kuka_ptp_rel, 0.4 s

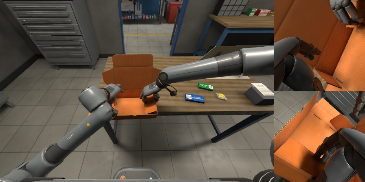R joints 97 59 -111 110 126 -30 -48, 506 -77 869, 2 -7 -100, 0 100 -7, 48, tips 17 5 124, 25 68 124, 6 70 124, -14 65 121. L joints 7 35 -35 139 3 -82 22, 477 123 932, 25 16 -96, -88 45 -15, 96, tips 17 13 122, 29 -106 124, 6 -107 125, -13 -40 67. Torso joints 639. Base. Head 0 49. Camera 127 0 1392, 66 0 -75, 0 -100 0

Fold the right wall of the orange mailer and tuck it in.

R: PTP_REL {A1 -0.04, A2 0.00, A3 0.03, A4 -0.04, A5 0.02, A6 -0.03, A7 -0.05}
R: GRIP(32.6)
L: PTP_REL {A1 -1.67, A2 -5.72, A3 -1.32, A4 -0.06, A5 -8.66, A6 -7.75, A7 11.47}
